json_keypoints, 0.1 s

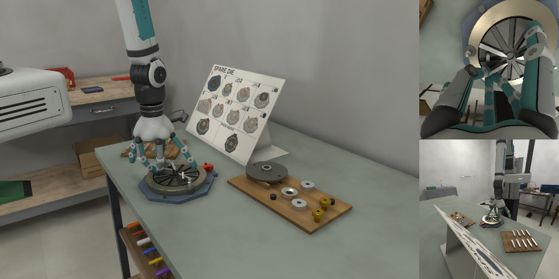R 444 2 48, 0 0 -100, -94 -34 0, 5, tips 0 -10 146, 93 -31 144, 6 9 146, -6 9 146, -89 -29 145. Base. Camera -108 -552 433, 76 53 -37, 56 -83 -3
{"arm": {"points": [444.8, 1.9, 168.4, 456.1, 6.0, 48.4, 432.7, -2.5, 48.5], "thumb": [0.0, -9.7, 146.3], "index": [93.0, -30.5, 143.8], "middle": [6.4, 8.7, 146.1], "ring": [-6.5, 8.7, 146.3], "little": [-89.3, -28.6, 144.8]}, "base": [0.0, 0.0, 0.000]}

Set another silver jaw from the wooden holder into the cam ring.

{"arm": {"points": [445.0, 2.0, 163.4, 454.1, 5.2, 43.3, 435.3, -1.6, 43.4], "thumb": [0.0, 3.0, 138.9], "index": [93.2, -30.7, 143.7], "middle": [0.0, 0.6, 140.1], "ring": [0.4, -0.6, 140.3], "little": [-89.4, -28.5, 144.7]}, "base": [0.0, 0.1, 0.000]}
